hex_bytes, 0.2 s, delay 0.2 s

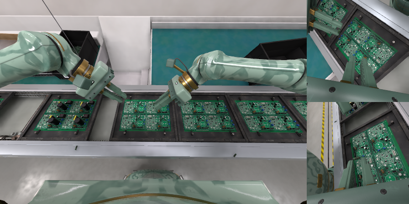R 17 337 205, -71 67 -23, 2 34 94, 15. L -117 303 216, 59 81 -4, -73 52 -44, 13. Base. Head 0 57. Camera 496, 0 84 54, 100 0 0

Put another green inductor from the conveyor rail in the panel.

800800800800800800F2384174394C8548278A6E25800800800800800
